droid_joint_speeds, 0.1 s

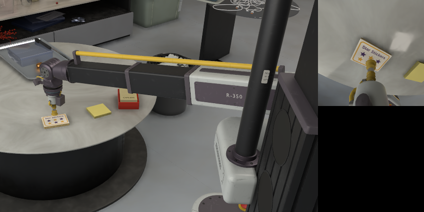R joints -61 78 190 228 0 -77 -6, 482 765 38, 0 0 -100, 92 -40 0, 0. Torso joints 293. Camera -885 429 935, 85 -4 -52, 0 -100 7

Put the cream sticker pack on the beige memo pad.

[0.01, -0.11, 0.006, 0.005, 0.00, 0.11, -0.01, 1.00, -0.001]
